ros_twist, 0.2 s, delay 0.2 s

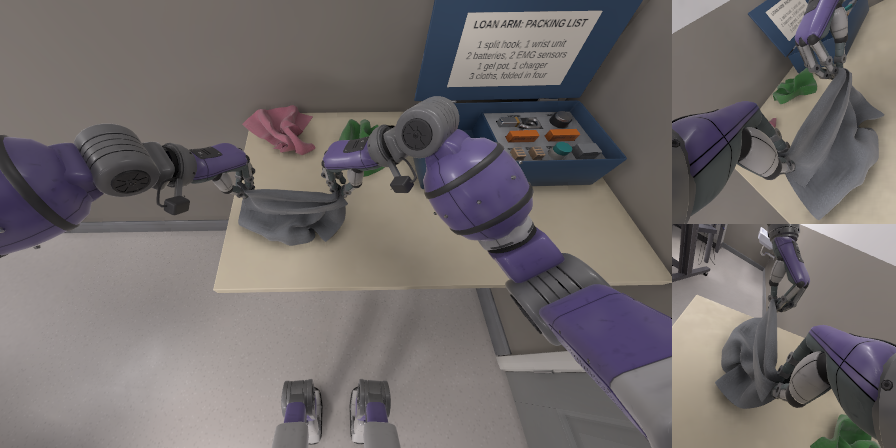R 479 -6 867, 4 10 -99, 37 92 10, 1, tips 16 35 124, 21 50 126, 6 51 126, -13 47 122. L 480 184 867, 10 -9 -99, -78 61 -14, 0, tips 16 -38 125, 22 -50 126, 7 -48 125, -12 -47 122. Base. Head 0 60. Camera 156 0 1286, 50 0 -87, 0 -100 0

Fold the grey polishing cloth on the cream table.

right_twist: {linear: {x: 0.073, y: 0.002, z: -0.063}, angular: {x: -0.06, y: 0.06, z: -0.08}}
right_gripper: {position: 0.000}
right_thumb: {thumb_x: 0.000, thumb_y: 0.000, thumb_z: 0.000}
right_index: {index_x: 0.000, index_y: 0.000, index_z: 0.000}
right_middle: {middle_x: 0.000, middle_y: 0.000, middle_z: 0.000}
right_ring: {ring_x: 0.000, ring_y: 0.000, ring_z: 0.000}
left_twist: {linear: {x: 0.070, y: -0.001, z: -0.063}, angular: {x: 0.11, y: 0.12, z: 0.14}}
left_gripper: {position: 0.000}
left_thumb: {thumb_x: 0.000, thumb_y: 0.000, thumb_z: 0.000}
left_index: {index_x: 0.000, index_y: 0.000, index_z: 0.000}
left_middle: {middle_x: 0.000, middle_y: 0.000, middle_z: 0.000}
left_ring: {ring_x: 0.000, ring_y: 0.000, ring_z: 0.000}
cmd_vel: {linear: {x: 0.000, y: 0.000}, angular: {z: 0.00}}
head: {pan: 0.00, tilt: 0.00}
